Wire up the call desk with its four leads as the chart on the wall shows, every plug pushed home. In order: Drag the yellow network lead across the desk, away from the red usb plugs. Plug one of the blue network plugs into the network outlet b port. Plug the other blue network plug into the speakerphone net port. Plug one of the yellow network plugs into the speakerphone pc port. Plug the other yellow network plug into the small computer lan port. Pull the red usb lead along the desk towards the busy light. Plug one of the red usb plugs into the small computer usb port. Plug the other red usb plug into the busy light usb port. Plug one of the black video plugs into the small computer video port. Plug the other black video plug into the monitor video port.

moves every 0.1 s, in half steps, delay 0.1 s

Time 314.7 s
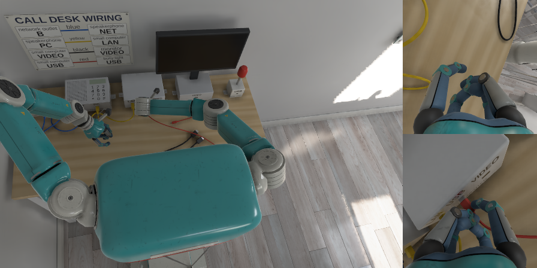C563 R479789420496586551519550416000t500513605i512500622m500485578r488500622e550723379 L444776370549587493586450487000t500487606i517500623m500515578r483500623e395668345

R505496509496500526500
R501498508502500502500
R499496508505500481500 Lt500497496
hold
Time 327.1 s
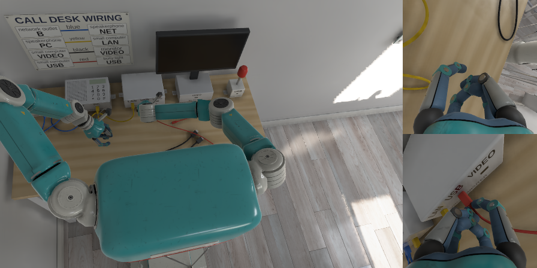C563 R479789417488582557517558420000t500513605i513500622m500485578r495500623e554724381 L444777371549587493586450487000t500487605i517500623m500515578r483500623e395668345

Ri514500501r489500500
Ri513500500
hold
Ri508500502r489500500
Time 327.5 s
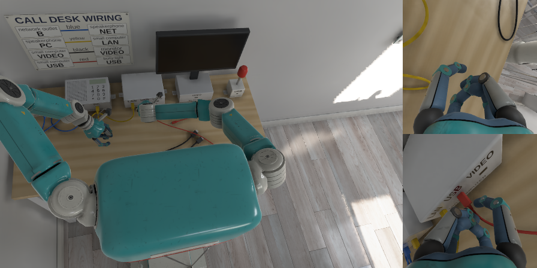C563 R479789417489582557517558420000t500513604i520500620m500485578r489500622e554724381 L444777371549587493586450487000t500487605i517500623m500516578r483500623e395668345

Rt500503498i501500502r490500501
Ri499500502r493500501
Rt500503498i497500501
Rt500503498
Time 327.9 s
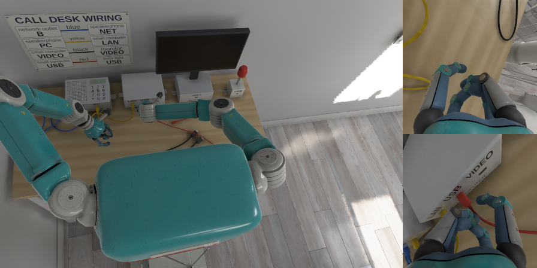C563 R479789417489582556516558420000t500513605i524500622m500485578r479500623e554724381 L444777371549587493586450487000t500487605i517500623m500515578r483500623e395668345

hold
hold
R504478490
R507458483498498500500
R521450483494488499500
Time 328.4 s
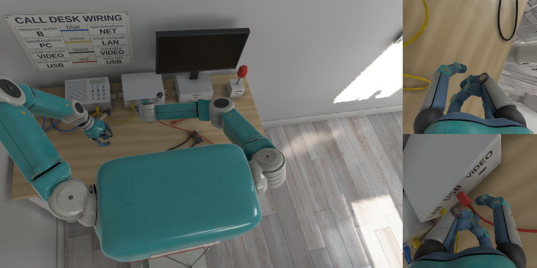C563 R480787417489582556517558420000t500513606i522500623m500484578r479500623e555724381 L444777371549587493586450487000t500487605i517500623m500515578r483500623e395668345

R535454488488476500500 L504498501
R544462491484470499500 L521498510500496500500
R548466492484468499500 L541496521500490500500
R548474492484468499500e574472519 L561496533500486500500
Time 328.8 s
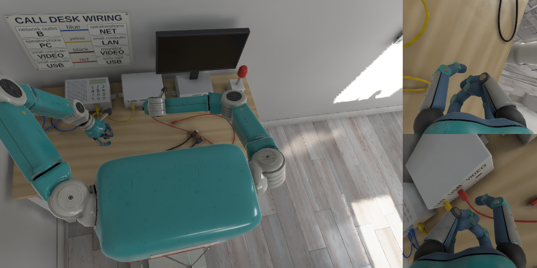C563 R486778414481586547529551419000t500513606i522500623m500485578r479500623e567718387 L446777372549587493586450488000t500487605i517500623m500516578r483500623e396668346

R550480492484466499500e571470514 L577496539500484500500
R550488492486466500500e567476509 L580496542500484500500
R550492492490466500500 L582496542500484500500
R550492492490464500500 L582498542500482500500
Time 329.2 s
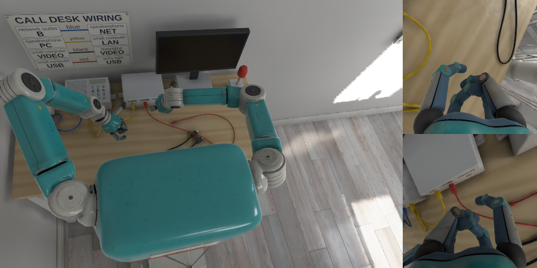C563 R496774412471591531549542424000t500513606i522500623m500485578r479500623e583712390 L461776380550587498587450498000t500487605i517500623m500515578r483500623e407668354

R550492492489464502500 L582500542502482498500
R552494491491464503500 L580508542502484498500
R552494491493464503500 L577512539500484500500
R552490491493464503500 L575516539500484500500
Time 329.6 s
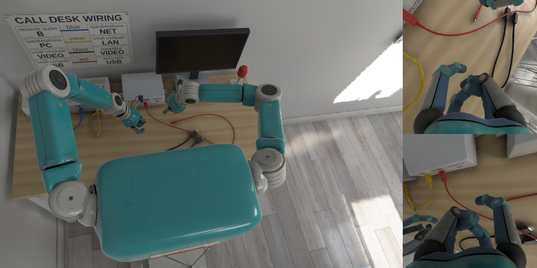C563 R507773410464592516567538437000t500513606i522500623m500484578r479500623e597709389 L479777390550586505586450509000t500487605i517500623m500515578r483500623e422671361

R554488493495464503500 L573520539500484500500
R554486493495464505500 L571524536500484500500
R552486491495464507500 L567524534500486500500
R553486489495464507500 L558522528502488500500
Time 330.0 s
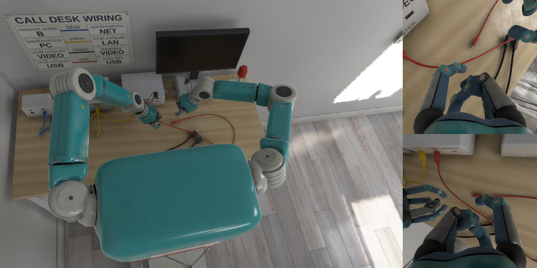C563 R519771408458591502581538455000t500513606i522500623m500485578r479500623e608705386 L495782399549587511584450519000t500487605i517500623m500515578r483500623e437677365

R554488491496464510500 L543516521502490500500
R554490491496464510500 L522506512
R552490491494466511500
R544492491494472511500 L500498498
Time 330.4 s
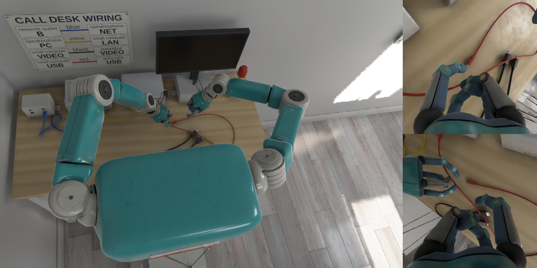C563 R530769406453587487587543476000t500513606i522500623m500485578r479500623e618705382 L505786404548587514583450525000t500487605i517500623m500516578r483500623e448682366

R534494493496478510500
R519494497499486504500
hold
hold
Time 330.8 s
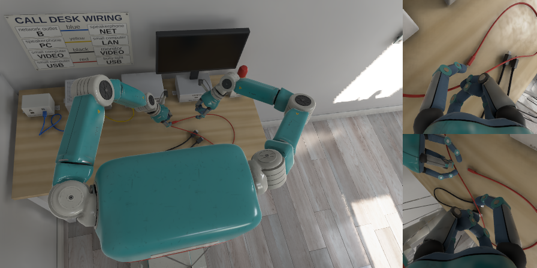C563 R538768404451584476587548489000t500513606i522500623m500485578r479500623e623706379 L505786404548587515583450525000t500487605i517500623m500515578r483500623e448682366

hold
L506510501500496500500
L509522506500494500500
R500498498 L511526506500494500500
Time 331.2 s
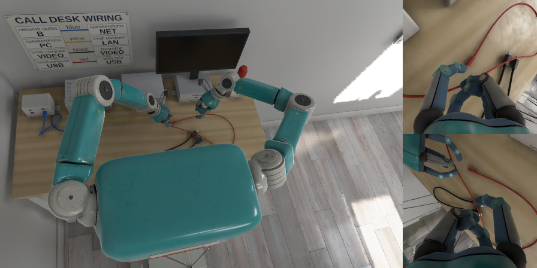C563 R538768404451584476587548489000t500513605i522500623m500485578r479500623e623706379 L505787404548587515583450526000t500487605i517500623m500515578r483500623e448683366

L511522504500494500500
L512518502
L510516502500498500500
L510514502
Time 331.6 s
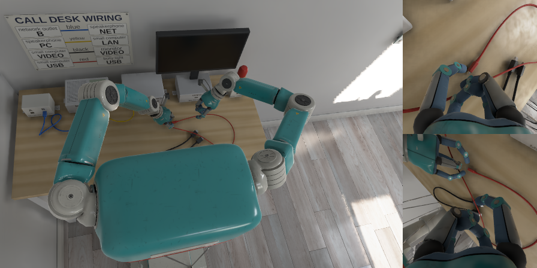C563 R538768404451584476587548489000t500513606i522500623m500484578r479500623e623706379 L508793406547587517582450529000t500487605i517500623m500516578r483500623e451689366

L508510501
L506506499
hold
Li500500501r500500501
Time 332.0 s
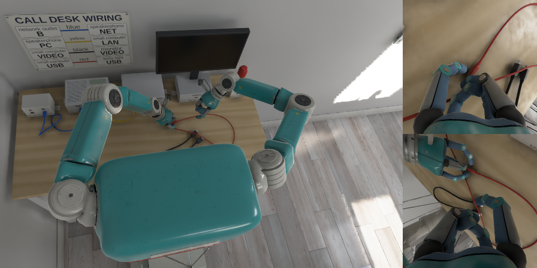C563 R538768404451584476587548489000t500513606i522500623m500485578r479500623e623706379 L509796406547587517582450529000t500487605i516500622m500515578r484500623e453692365

Li500500502r499500501
Li489500500r510500500
Li483500494r518500493
Li484500493r517500492
Li493499496r509499495
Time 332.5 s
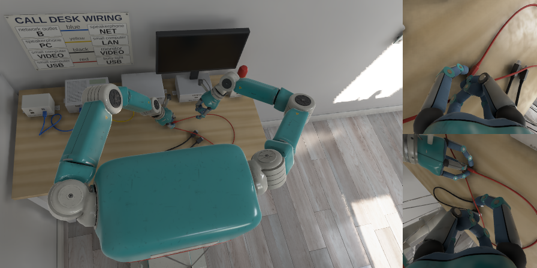C563 R538768404451584476587548489000t500513606i522500623m500485578r479500623e623706379 L509795406547587517582450529000t500487605i510500623m500515578r490500623e453692365

Li494498497r508499495
Li494498497r508499496
Li494498498r508499496
hold
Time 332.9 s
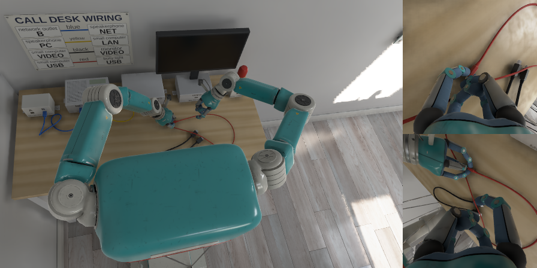C563 R538768404451584476587548489000t500513606i522500623m500484578r479500623e623706379 L510796406547587517582450529000t500487605i509500622m500516578r491500622e453692365

hold
hold
L500494498
L500486498
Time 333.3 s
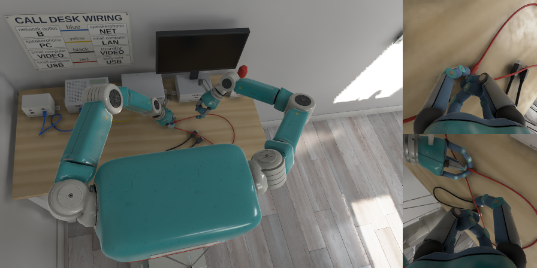C563 R538768404451584476587548489000t500513606i522500623m500485578r479500623e623706379 L510796406547587517582450529000t500487605i509500623m500515578r491500622e453692365

L500476498
L500468498
L500464498
L500464500
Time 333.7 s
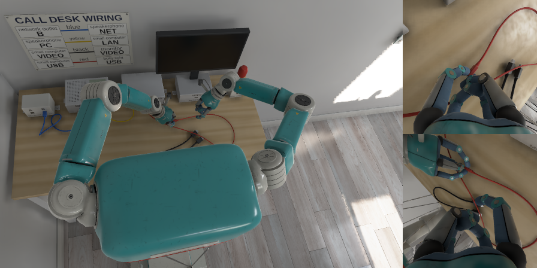C563 R538768404451584476587548489000t500513606i522500623m500484578r479500623e623706379 L509791406547587517582450529000t500487605i509500623m500515578r492500622e453688365

L500476500
hold
hold
hold
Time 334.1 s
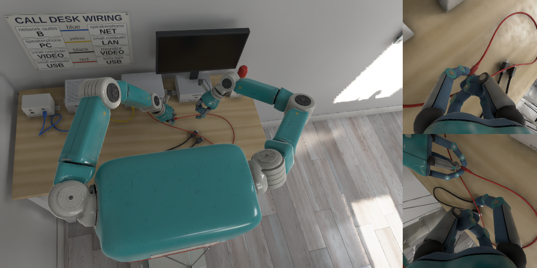C563 R538768404451584476587548489000t500513606i522500623m500485578r479500623e623706379 L509787406547587517582450529000t500487605i509500623m500516578r492500622e453684365

hold
L500488498
L501478496504500501500
L499476494516502503500
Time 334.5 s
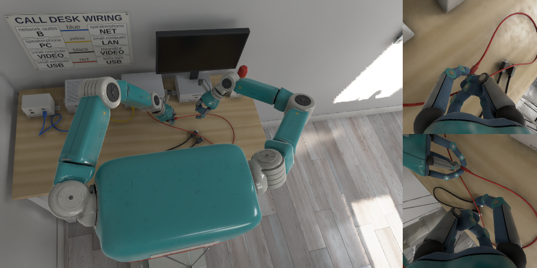C563 R538768404451584476587548489000t500513606i522500623m500485578r479500623e623706379 L509786406547587517582450529000t500487605i509500623m500515578r492500622e453683365

L498480488526506504500
L496482485532508505500
L496484485533508508500e496480497
L498486486535506508500
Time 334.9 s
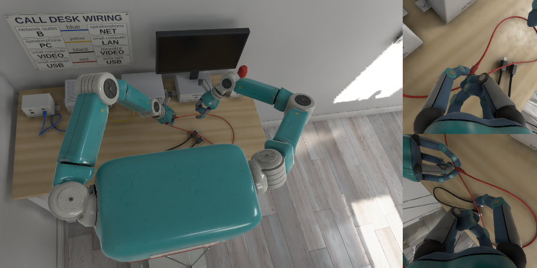C563 R538768404451584476587548489000t500513606i522500623m500484578r479500623e623706379 L509782404546583532584448515000t500487605i509500623m500515578r492500622e452677365

L496486485535506508500
L498486486535508506500
L496488485535508506500
L496492485535506506500
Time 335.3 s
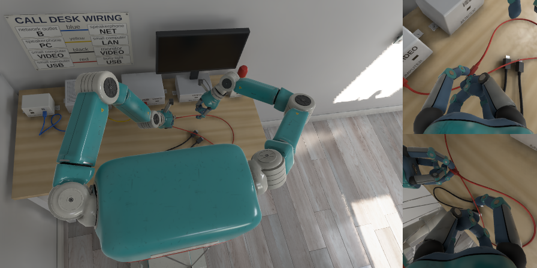C563 R538768404451584476587548489000t500513606i522500623m500485578r479500623e623706379 L508779402544574550587451497000t500487605i509500623m500515578r492500622e452675365

R498498498 L498492486535506508500
R485500493 L498494486535506508500e510522502
R469502489e482500511 L498494488535508506500e491536505
R458502485 L496496487535508506500e483544507
